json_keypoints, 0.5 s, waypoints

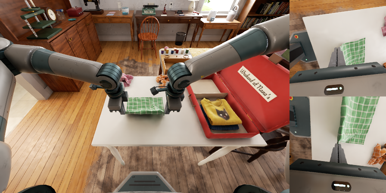R 462 -119 101, 12 0 -99, 99 0 12, 1. L 460 117 101, 12 0 -99, 99 0 12, 2. Base. Head 0 48. Camera 134 0 587, 67 0 -75, 0 -100 0
{"right": {"points": [447.2, -119.0, 220.1, 451.0, -119.5, 99.6, 472.1, -119.5, 102.2]}, "left": {"points": [445.8, 117.7, 220.3, 470.6, 117.3, 102.4, 448.8, 117.3, 99.9]}, "base": [0.0, 0.0, 0.000], "head": [-0.001, 0.838]}

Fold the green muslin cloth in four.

{"right": {"points": [534.5, -118.2, 228.2, 512.9, -118.7, 109.7, 532.8, -118.7, 107.8]}, "left": {"points": [533.8, 118.5, 228.4, 532.3, 118.0, 107.9, 510.6, 118.1, 110.1]}}
